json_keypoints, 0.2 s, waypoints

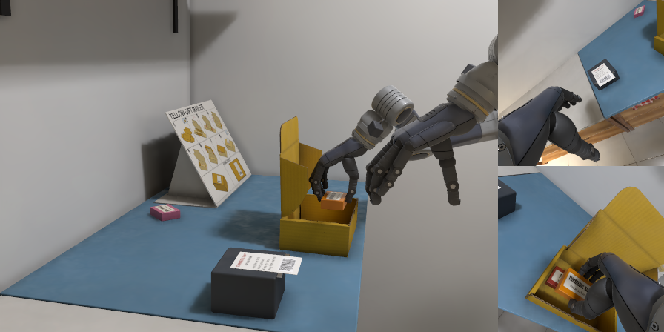R 536 75 936, 0 0 -100, 100 1 0, 46, tips 15 16 124, 21 77 125, 4 77 125, -12 77 122, -27 73 109. L 371 461 1054, 0 0 -100, -99 -17 0, 95, tips 15 9 124, 21 -101 126, 4 -102 125, -13 -103 122, -27 -98 105. Base. Camera 382 1240 1253, 29 -93 -21, -96 -30 1
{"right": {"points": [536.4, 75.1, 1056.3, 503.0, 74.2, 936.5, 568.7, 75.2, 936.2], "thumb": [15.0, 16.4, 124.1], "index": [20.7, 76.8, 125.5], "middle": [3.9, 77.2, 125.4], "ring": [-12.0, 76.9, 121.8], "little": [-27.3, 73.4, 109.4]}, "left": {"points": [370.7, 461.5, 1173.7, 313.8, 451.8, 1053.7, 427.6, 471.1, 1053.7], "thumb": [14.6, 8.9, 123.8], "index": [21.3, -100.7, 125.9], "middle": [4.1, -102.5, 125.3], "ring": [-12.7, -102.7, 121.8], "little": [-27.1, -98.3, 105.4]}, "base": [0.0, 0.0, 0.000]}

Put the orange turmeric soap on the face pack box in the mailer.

{"right": {"points": [566.9, 73.9, 1026.3, 542.4, 71.8, 906.2, 592.6, 76.3, 906.5], "thumb": [15.0, 29.3, 122.1], "index": [20.3, 69.0, 124.4], "middle": [4.1, 74.1, 125.1], "ring": [-11.8, 74.8, 121.6], "little": [-27.3, 73.3, 109.4]}, "left": {"points": [371.0, 462.6, 1173.3, 313.9, 452.8, 1053.4, 428.0, 472.1, 1053.3], "thumb": [14.6, 9.1, 124.5], "index": [21.4, -102.3, 125.3], "middle": [4.1, -102.4, 125.2], "ring": [-12.7, -102.2, 121.4], "little": [-28.2, -101.2, 103.5]}, "base": [-0.1, 0.2, 0.001]}
